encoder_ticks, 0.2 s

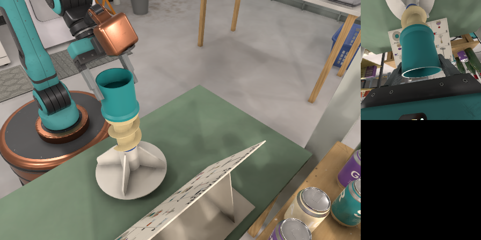R joints 13 -7 101 0 48 0, 704 -146 360, 59 -13 -79, 22 98 0, 83. Base. Camera 1092 -475 724, -39 61 -69, 84 55 2
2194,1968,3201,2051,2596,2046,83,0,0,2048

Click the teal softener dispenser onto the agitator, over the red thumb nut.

2194,1972,3215,2050,2579,2046,73,0,0,2048
